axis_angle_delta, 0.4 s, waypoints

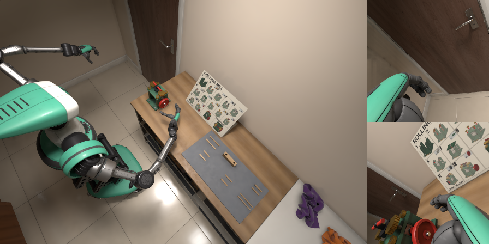R 598 -105 128, 3 100 -9, 98 -4 -17, 96, tips 15 -20 119, 21 113 120, 4 114 121, -13 114 117, -28 109 99. L 382 497 254, 18 10 -98, -84 -50 -20, 60, tips 15 -9 124, 23 -84 126, 6 -84 125, -10 -40 66, -21 -39 59. Base. Camera 197 -628 1187, 35 31 -88, 77 -64 7

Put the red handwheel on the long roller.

right position: -0.2 -0.5 0.6; rotation: 0.92 0.02 0.40 0.9; index: 0.0 0.0 0.0; middle: 0.0 0.0 0.0; ring: 0.0 -0.1 0.1; little: -0.1 0.2 -0.2
left position: 0.0 0.0 0.0; gripper: 6.0; thumb: 0.0 0.0 0.0; index: 0.0 0.0 0.0; middle: 0.0 0.1 0.0; ring: 0.0 0.0 0.0; little: 0.1 0.0 -0.1
base: 0.0 0.0 0.0
